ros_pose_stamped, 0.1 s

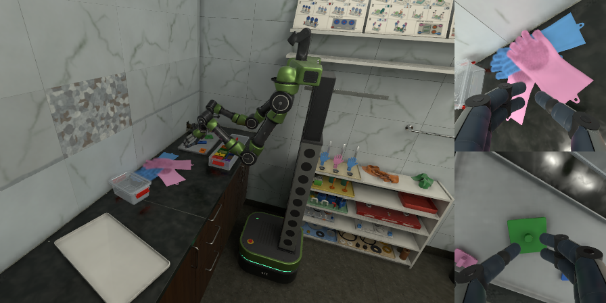R 677 -283 76, -3 2 -100, -55 83 3, 25, tips 0 -22 146, 12 21 147, -12 21 147. L 628 224 167, 61 28 -74, -26 -81 -52, 12, tips 0 15 145, 12 -14 147, -12 -14 146. Base. Camera -10 1477 866, 25 -85 -46, -95 -31 6
right_pose: {position: {x: 0.6770, y: -0.2834, z: 0.0765}, orientation: {x: 0.287, y: -0.958, z: -0.016, w: 0.009}}
right_gripper: {position: 0.0255}
right_thumb: {thumb_x: 0.0000, thumb_y: -0.0218, thumb_z: 0.1459}
right_index: {index_x: 0.0115, index_y: 0.0209, index_z: 0.1468}
right_middle: {middle_x: -0.0115, middle_y: 0.0207, middle_z: 0.1467}
left_pose: {position: {x: 0.6284, y: 0.2241, z: 0.1668}, orientation: {x: -0.909, y: 0.212, z: -0.284, w: 0.220}}
left_gripper: {position: 0.0120}
left_thumb: {thumb_x: 0.0000, thumb_y: 0.0152, thumb_z: 0.1451}
left_index: {index_x: 0.0115, index_y: -0.0140, index_z: 0.1468}
left_middle: {middle_x: -0.0115, middle_y: -0.0140, middle_z: 0.1464}
base: {forward: 0.0000, left: 0.0000, turn_left: 0.000}

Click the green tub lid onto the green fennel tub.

right_pose: {position: {x: 0.6853, y: -0.2818, z: 0.0505}, orientation: {x: 0.285, y: -0.958, z: -0.014, w: 0.003}}
right_gripper: {position: 0.0256}
right_thumb: {thumb_x: 0.0000, thumb_y: -0.0219, thumb_z: 0.1459}
right_index: {index_x: 0.0115, index_y: 0.0210, index_z: 0.1467}
right_middle: {middle_x: -0.0115, middle_y: 0.0208, middle_z: 0.1467}
left_pose: {position: {x: 0.6278, y: 0.2240, z: 0.1672}, orientation: {x: -0.909, y: 0.212, z: -0.284, w: 0.220}}
left_thumb: {thumb_x: 0.0000, thumb_y: 0.0156, thumb_z: 0.1451}
left_index: {index_x: 0.0115, index_y: -0.0142, index_z: 0.1468}
left_middle: {middle_x: -0.0115, middle_y: -0.0142, middle_z: 0.1465}
base: {forward: -0.0001, left: 0.0000, turn_left: 0.000}
